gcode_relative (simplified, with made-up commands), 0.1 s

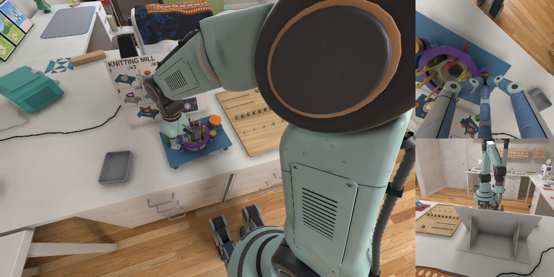R 389 196 135, 0 0 -100, -9 100 0, 7, tips 0 -11 146, 11 7 147, -9 6 147. Camera 48 189 642, 53 -16 -83, -30 -96 0

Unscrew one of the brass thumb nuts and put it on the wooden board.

G91 G1 X0.0 Y-0.4 Z0.1 A0.1 B0.0 C12.7 S9.7
